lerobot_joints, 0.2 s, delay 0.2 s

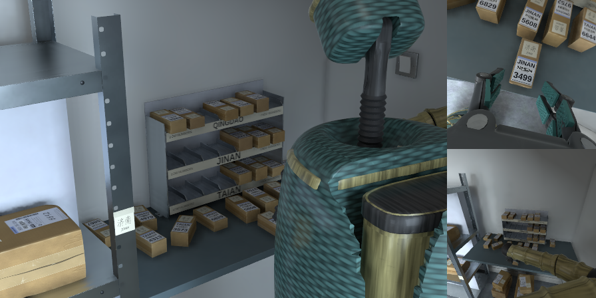R joints 99 59 64 132 -126 -64 74, 635 -206 77, 46 7 -89, 17 -99 0, 73. Torso joints 641. Base. Camera -758 665 910, 85 -40 -35, -43 -90 -1
{"j1.pos": 99.3, "j2.pos": 59.4, "j3.pos": 64.3, "j4.pos": 132.3, "j5.pos": -126.0, "j6.pos": -63.6, "j7.pos": 73.5, "grip.pos": 65, "t1.pos": 641.3, "forward.pos": 0.0, "left.pos": 0.0, "turn_left.pos": 0.0}

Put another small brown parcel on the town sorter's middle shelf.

{"j1.pos": 95.6, "j2.pos": 58.3, "j3.pos": 62.6, "j4.pos": 130.8, "j5.pos": -131.4, "j6.pos": -61.8, "j7.pos": 76.5, "grip.pos": 65, "t1.pos": 641.6, "forward.pos": 0.1, "left.pos": 0.0, "turn_left.pos": 0.0}
